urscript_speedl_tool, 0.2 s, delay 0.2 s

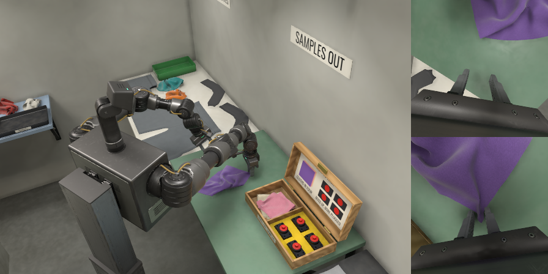R 110 1363 1425, 0 100 0, -26 0 97, 24. L -104 1274 1541, 32 94 8, -79 31 -53, 46. Base. Camera 1376, -6 61 79, 100 9 0

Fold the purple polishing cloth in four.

speedl(in_tool([0.001, 0.001, 0.005, 0.00, 0.00, 0.00]), a=5) # right
rq_move(219) # right
speedl(in_tool([0.000, 0.000, 0.000, 0.00, 0.00, 0.00]), a=5) # left
rq_move(148) # left
set_base([0.000, 0.000, 0.00])
